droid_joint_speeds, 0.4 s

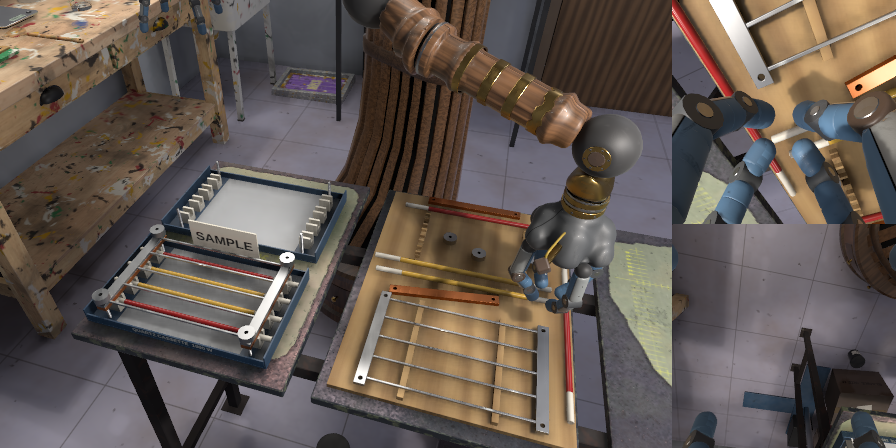R joints 84 65 -101 133 64 -100 -41, 462 -352 237, 0 0 -100, 0 100 0, 195, tips 0 -110 179, 109 0 179, 0 109 179, -109 0 179. L joints 17 65 100 80 -67 -78 43, 411 795 81, 0 -1 -100, 82 -58 0, 28, tips 0 24 179, 24 0 179, 0 -24 179, -24 0 179. Torso joints 490. Camera 1049 1027 730, -48 -59 -65, -77 63 -1

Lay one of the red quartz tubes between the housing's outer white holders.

[0.00, 0.00, 0.00, 0.00, 0.00, 0.00, 0.00, 0.00, 0.000, 0.000, 0.000, 0.000, 0.000, 0.000, 0.000, 0.000, 0.000, 0.000, 0.000, 0.000, 0.33, 0.08, -0.02, -0.39, -0.17, 0.10, 0.96, 0.86, 0.000, 0.000, 0.000, 0.000, 0.000, 0.000, 0.000, 0.000, 0.000, 0.000, 0.000, 0.000, 0.001]
